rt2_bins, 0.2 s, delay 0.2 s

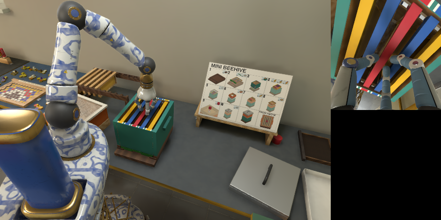R 303 -278 222, 4 6 -100, -37 -93 -7, 26, tips 0 -26 146, 16 10 145, -15 10 145. Base. Camera -534 -355 884, 78 -2 -62, -2 -100 0

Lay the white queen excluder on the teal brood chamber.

0 128 128 147 128 128 128 198 128 128 128 128 128 128 128 128 128 128 128 128
